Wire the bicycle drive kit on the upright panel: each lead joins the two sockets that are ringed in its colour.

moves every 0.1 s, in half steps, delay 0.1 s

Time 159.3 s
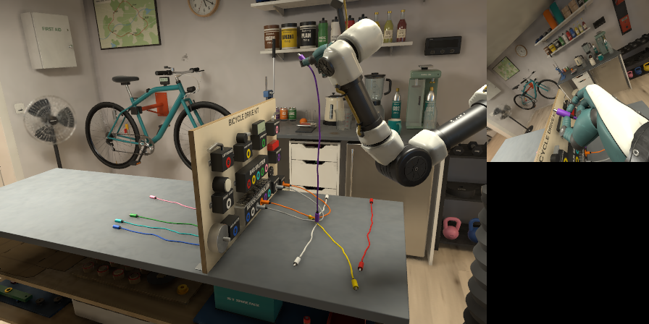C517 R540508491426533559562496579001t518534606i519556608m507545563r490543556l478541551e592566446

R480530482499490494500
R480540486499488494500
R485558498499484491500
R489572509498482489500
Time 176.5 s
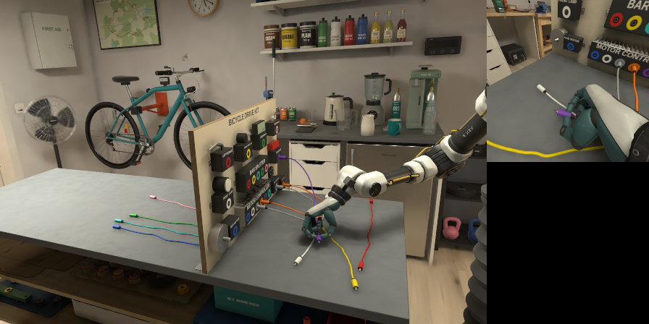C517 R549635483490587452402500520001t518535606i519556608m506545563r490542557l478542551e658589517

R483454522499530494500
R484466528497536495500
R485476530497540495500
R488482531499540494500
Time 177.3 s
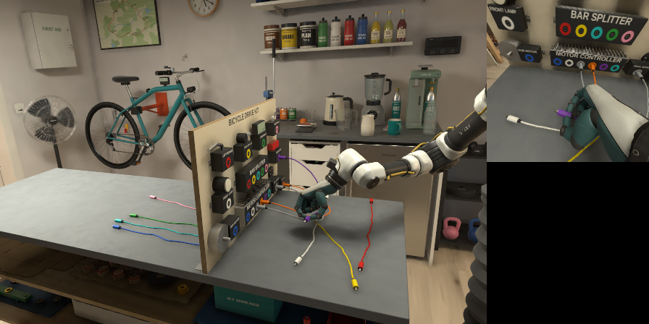C517 R544625495475587458423508563001t518535606i519556608m506545563r490542556l478542551e654586519

R497490530498540497500
R497488530498540497500
R500486531499540498500
R500488531499538498500
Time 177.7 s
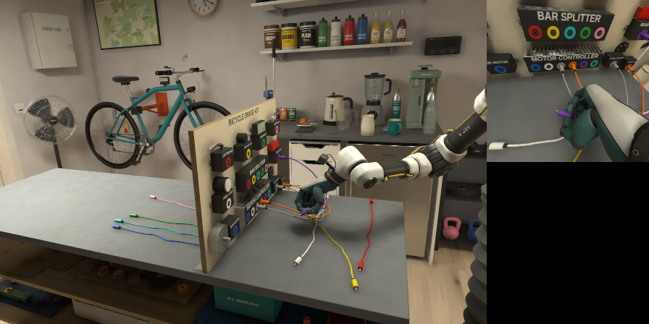C517 R543623502466587464443511581001t518535606i519556608m506545563r490542556l478542551e652588517

R501488529499540498500
R503486528499540498500
R503486528499540498500
R503486528499538498500
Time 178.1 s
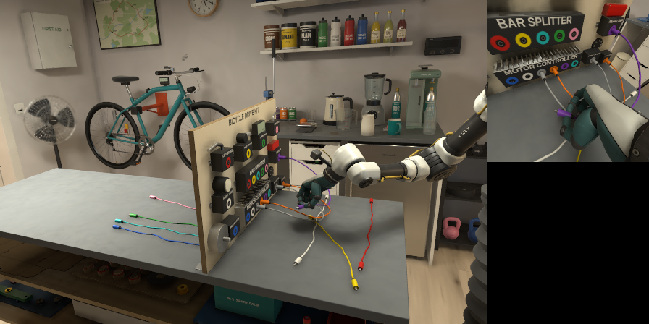C517 R543621508459587474467512594001t518535606i519556608m506545563r490542556l478542551e650590514

R505486527497540499500
R505486527497540499500
R504486526499540498500
R502486527499540498500
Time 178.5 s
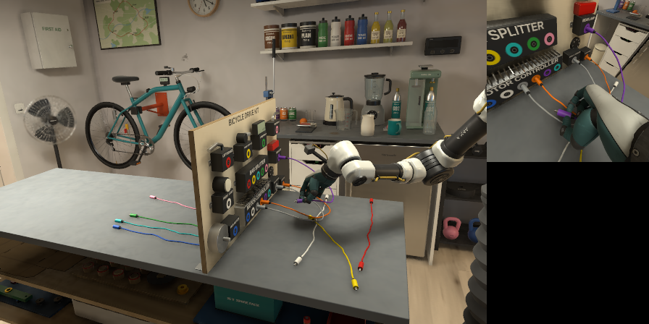C517 R543619515453587484493515599001t518535606i519556608m506545563r490542556l478542551e646592511

R500488528500540500500
R499490529500540500500
R496492528500540500500
R490496529500540500500
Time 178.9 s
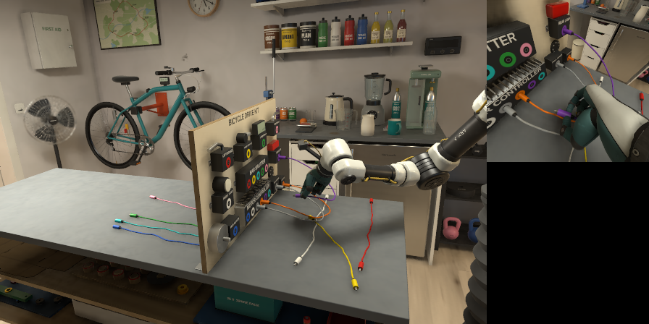C517 R543617521451587497521515597001t518535606i519556608m506545563r490542556l478542551e640593506

R481502535498540501500
R466512537500534500500
R448526538500524500500
R441534530500514500500
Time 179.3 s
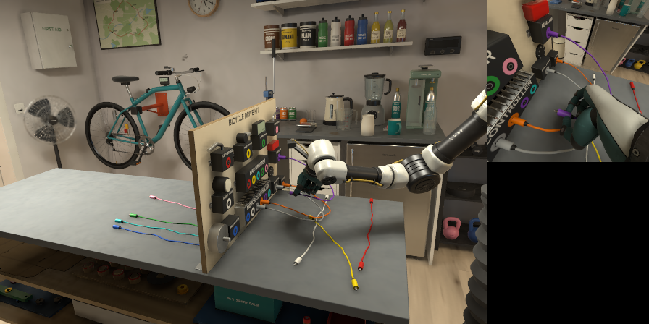C517 R538619529452587508544516589001t518535606i519556608m506545563r490542556l478542551e630593500

R448528522
R460518515
R471510510
R484502508
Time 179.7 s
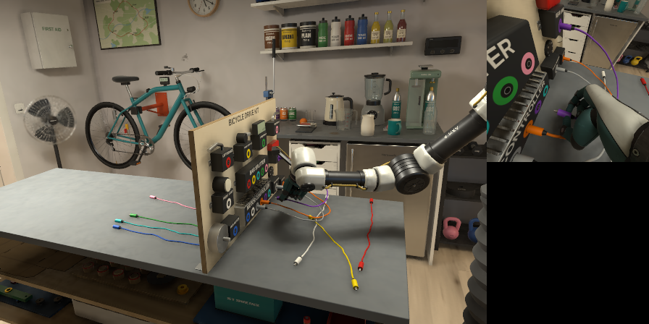C517 R528625533452587510547516587001t518535606i519556608m506545563r490542556l478542551e619590492

R493498504
hold
hold
hold
R490496503
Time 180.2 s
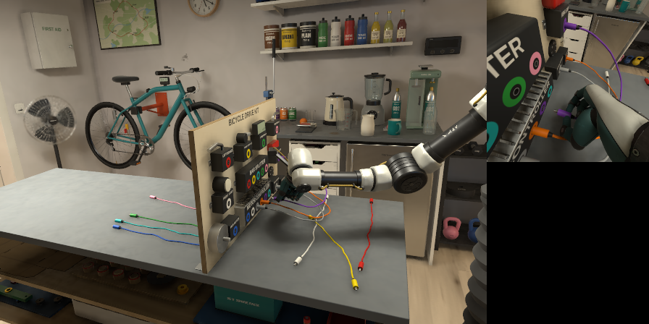C517 R526625534452587510547516587001t518535606i519556608m506545563r490542556l478542551e616588491

R478496506
R475496508
R483496506
R489496504
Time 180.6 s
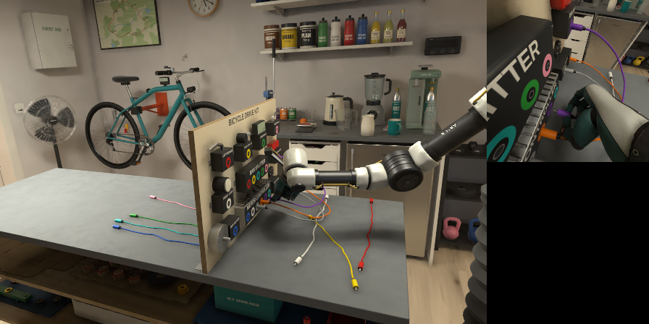C517 R522626536452587510547516587001t518535606i519556608m506545563r490542556l478542551e612586489

R490494503
R490496503
R492494502
R494494501
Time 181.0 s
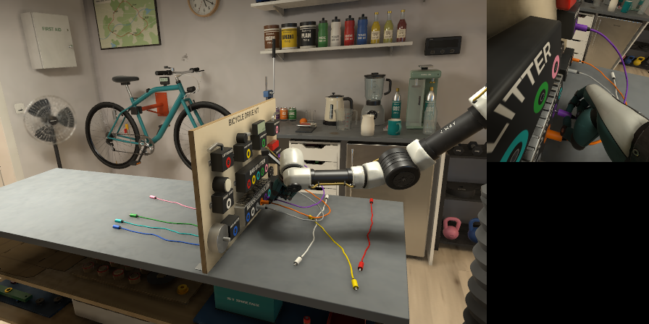C517 R520625537452587510547516587001t517535606i519556608m506545563r490542556l478542551e609584488

hold
hold
hold
R490494503t503517490i503484489m500500501r499501500l500500501
R483494506t504523485i504479484
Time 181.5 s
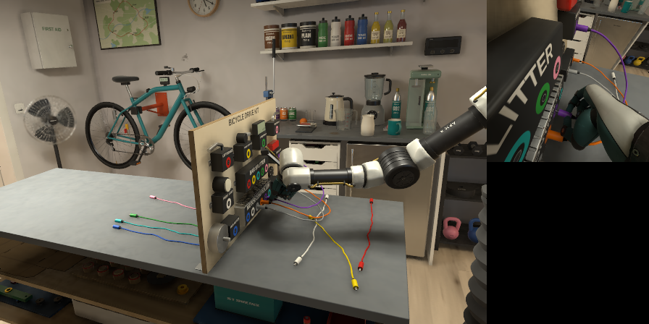C517 R519625537452587510547516587001t517535606i519556608m506545563r490542556l478542551e608583488

R477492504
R477492504t506523485i505478483
R479490503m500500499
R487490501i505477482l500500499
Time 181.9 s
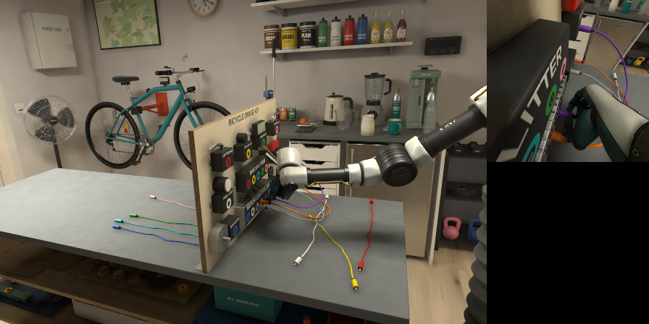C517 R517625538452587510547516587000t515536605i519557608m506545563r490543556l478542551e605580486

R494492501
R501494502
hold
R500494500
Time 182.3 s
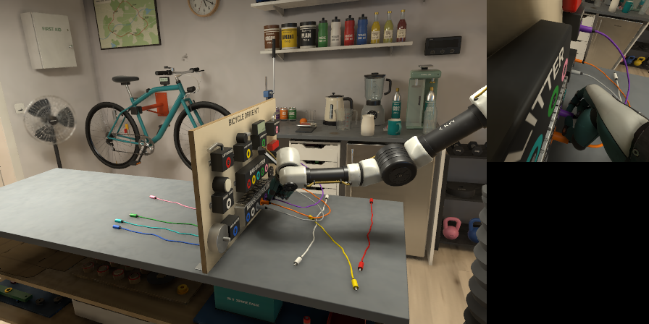C517 R517625538452587510547516587000t515536605i519557609m506545563r490543556l478542551e605581487

hold
hold
R502494499t505518490i504482488
Rt501506497i501493496
R504494500t500499500i500501500
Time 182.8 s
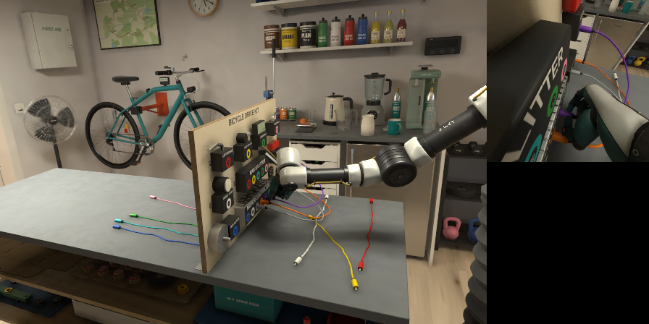C517 R517625538452587510547516587000t515536606i518557609m506545563r490543556l478542551e606581487

Rt500497500i500503500
R514496492t500495501i500504500
R522496487
R527498486t500498500i500502500
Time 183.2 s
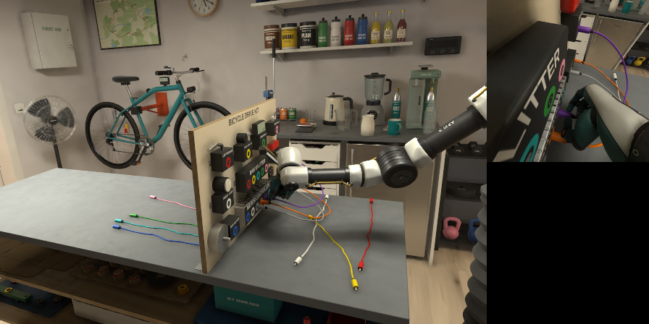C517 R519625537452587510547516587005t515533606i518560609m506545563r490543556l478542551e607582487

R523498488
Rt501501500i500502500m500499505r500499504l500499501
R507496496t502501500i500501499m500498507l501498505
Rm500498508r500498507l501499504
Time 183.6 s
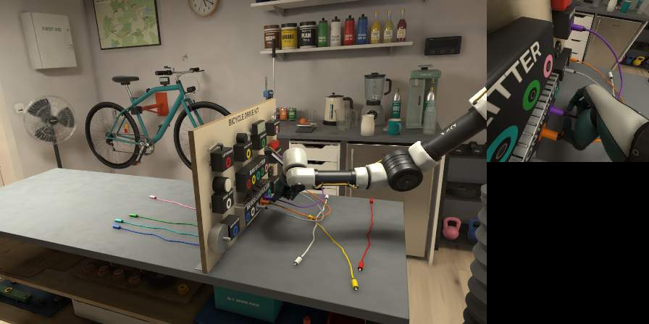C517 R522625536452587510547516587006t516532606i518562609m506544565r490542558l477541551e612586489

Rt501504500i500494499m500500508r500498507l501498507
Ri500495500m500501505
Rl501499504
Rt500502500i500498500
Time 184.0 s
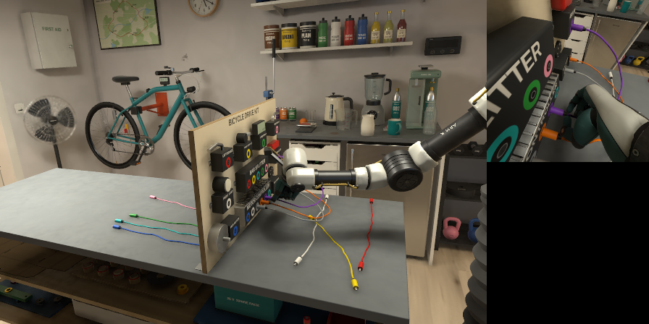C517 R522625536452587510547516587000t517535606i518558608m506543574r490540566l478539559e612586489

Rt501500500i500499500
Rt501499499i501497498r500500499
Rt500501500i500499500r501500500
Rt500501499i500497499r500500499
Rt500505498i500495498m500500497r500500498l500501498
Rt501500500i500499500m500501500r500501500l500501500
Rt500500501i500502500m500500501r500500501l500500501
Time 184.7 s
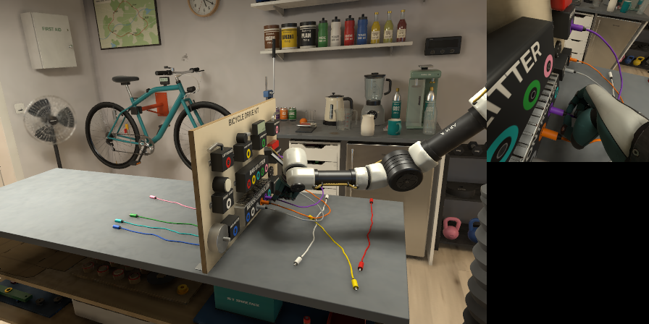C517 R522625536452587510547516587000t518537605i519555607m506543573r490540565l479539559e612586489

Rt500499502i500503501
hold
R502496499i500500501
R498494501
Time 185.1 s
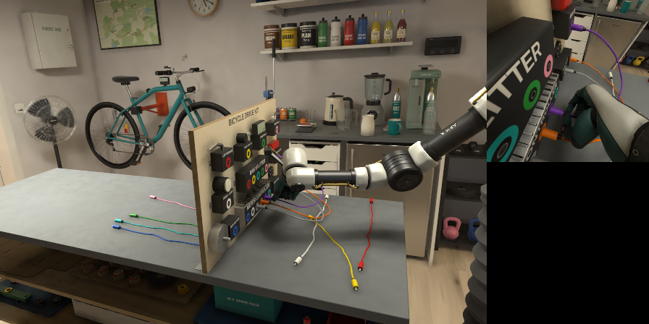C517 R522625536452587510547516587000t518537607i519557608m506543574r490540566l479539560e612586489

R495494503i500499500
R490494503
R489494504
R486494504t501500500
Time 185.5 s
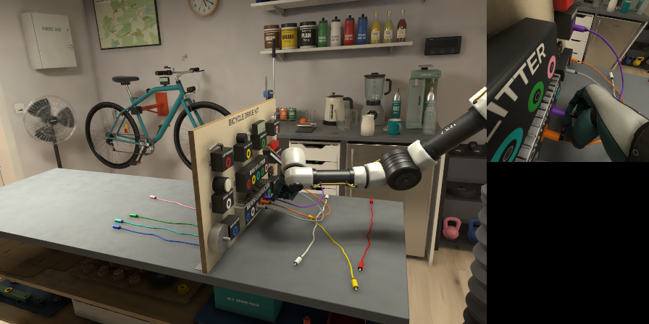C517 R521625536452587510548516587000t517537606i519557608m506543574r490540566l479539560e610585488

R486494504i500500499
R486496504
R486498504t502500501i500499500
R488500503t502501500i500498499l500500499
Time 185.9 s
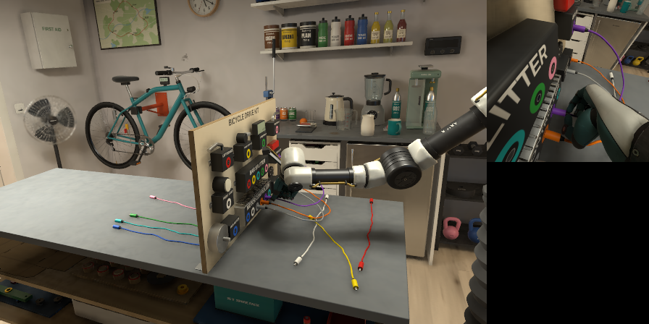C517 R521625536452587510548516586000t516538605i518558607m506543574r490540566l479539560e609584488

Rt502504498i501494498m500500497r500501498l500500498
R493498500t503508496i502491496r500500497l501500497
R499494498t503510495i502489496m500500497r500500497
R502494496i502490495m500500497r500500497l501501497
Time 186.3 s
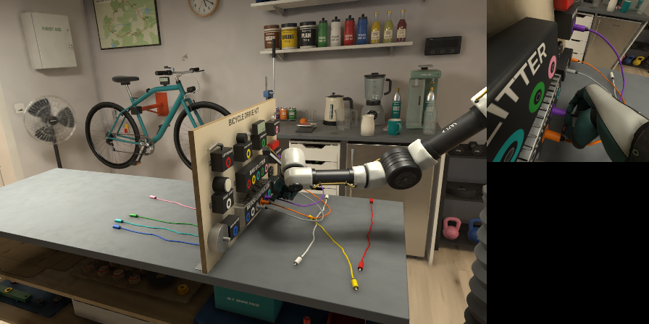C517 R521625536452587510548516586000t516538605i519556606m506543572r490540564l479539558e609584488

R506494494i501491496m500500497r500500497
R506494494t502509495i501492496m500500497r500500497l501501498
Rt502506497i501495498m500500497r500500497l500500498
Rt501502499i500498499m500500497l500500498
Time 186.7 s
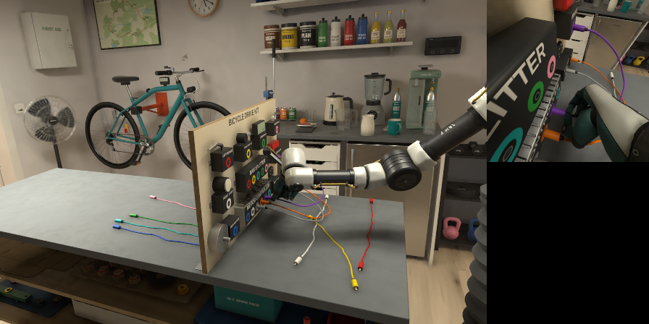C517 R521625536452587510547516587000t517538606i519556607m506544568r490540561l479540555e611585489

Rr500501498l500501498
Ri500498499l500501500
R503496498t500501500i500499500m500500501r500501501
R502496499t500497500i499503500m500501503r500500502l500500502
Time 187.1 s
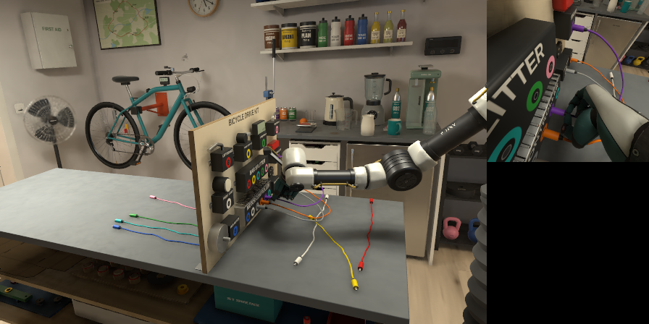C517 R521625536452587510547516587000t517538606i519556607m506544566r490541558l479541553e611585489

R500496500t500493501i499507500m500500504r500499506l501497503
Rt500491502i499508500l501498504
Rt500494501m500500502r500500504
R503494498t500497500m500500502r500500502l500500502
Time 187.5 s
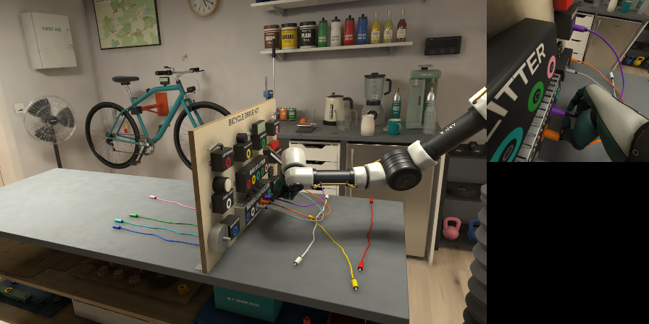C517 R521625536452587510547516587007t517531607i518563607m506544570r490540564l479539557e611585489

R505492497m500500505r500500502l500500502
R508488498m500500504
R511482498
R514474496
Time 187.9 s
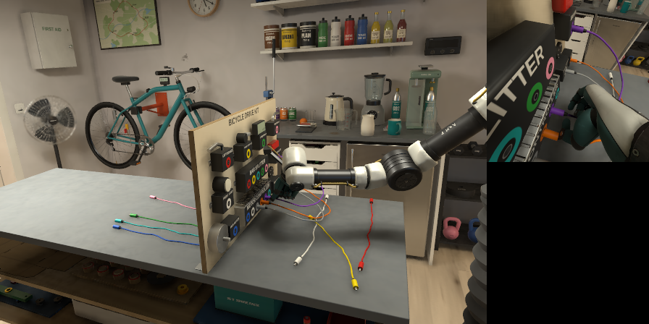C517 R522624536452587510547516587009t517530607i518565608m506544574r490540566l479539559e611585489

R524458493
R533440489502498499500
R535434481502488499500t500498500i500501500
R527444467500476500500
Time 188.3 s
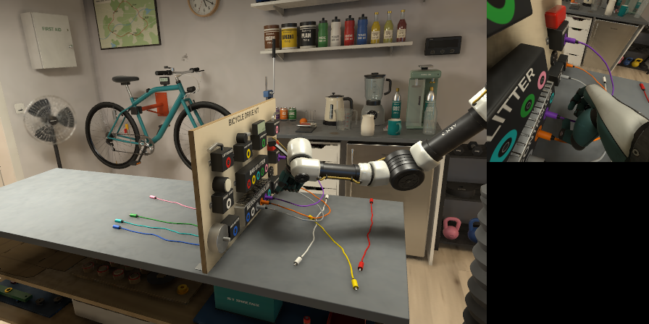C517 R526616534452587510546515587009t517530607i518565608m506544574r490540566l479539559e615587493

R517458457500464500500i500501500
R506470455499460498500
R498476457499460498500
R493482457499460498500
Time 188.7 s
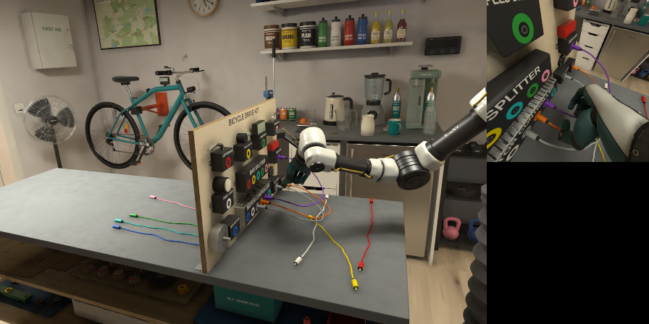C517 R529608526451587499525515596012t517528607i518566608m506544574r490540566l479539559e622589498

R493484457500460500500
R493486457499460498500
R491486458499460498500
R491488458499460498500
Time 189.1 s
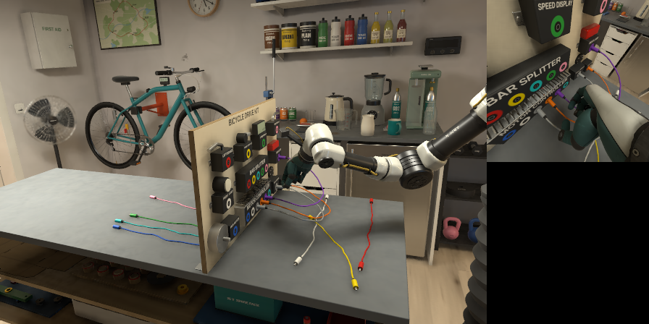C517 R527606518455588485498516599012t517528607i518566608m506544574r490540566l479539559e625590501

R490488457500458500500
R492490456500458500500
R492488456500460500500
R492490456500460500500
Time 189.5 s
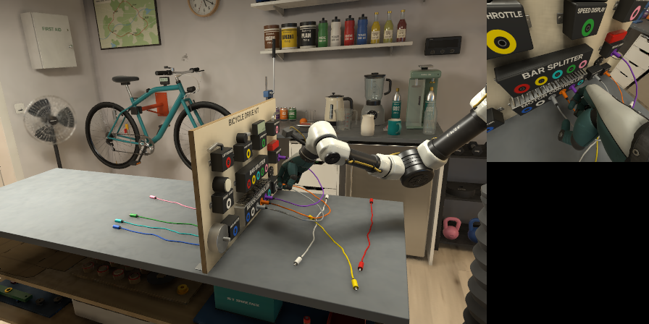C517 R525605509461588473471516594012t517528607i518566608m506544574r490540566l479539559e627589502

R492490456500460500500
R492492456498460501500
R494492455498460501500
R494492455500460500500
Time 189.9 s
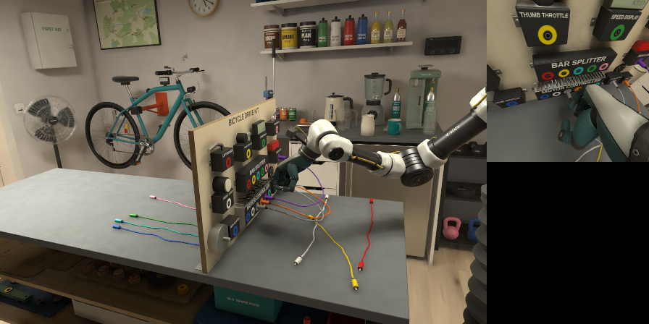C517 R524603500470588464447516583012t517528607i518566608m506544574r490540566l479539559e627589503

R494492455500460500500
R496492454498460501500
R497492455499460503500
R498492454499460503500
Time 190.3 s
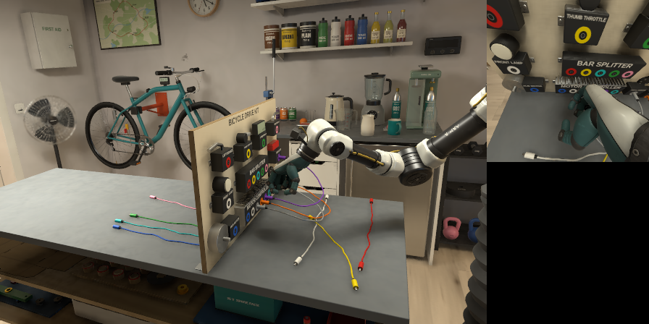C517 R523603491481588456426516565012t517528607i518566608m506544574r490540566l479539559e626588503

R498492454499460503500
R500494453499460503500
R502494457499460503500
R502494457498460504500
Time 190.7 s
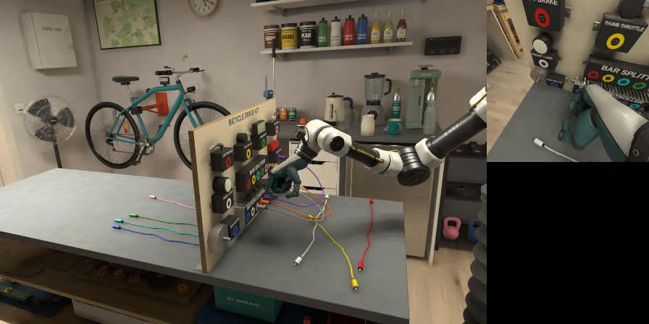C517 R523602482492588453411515543012t517528607i518566608m506544574r490540566l479539559e624588503

R502494457498460504500
R504496456498460504500
R505494457498460504500
R506494459498462504500
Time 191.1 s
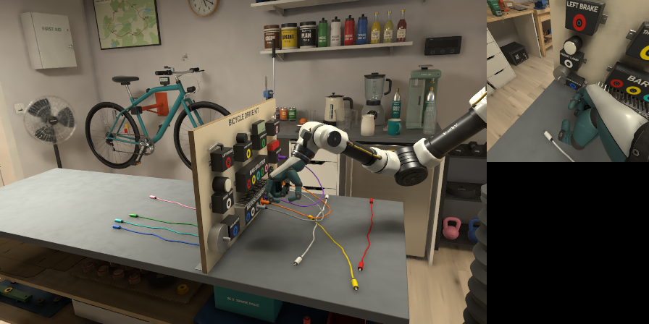C517 R524602474503587451402513516012t517528607i518566608m506544574r490540566l479539559e622587501

R506496464499466503500
R507496468499472503500
R507496477499478503500
R506494483498484504500
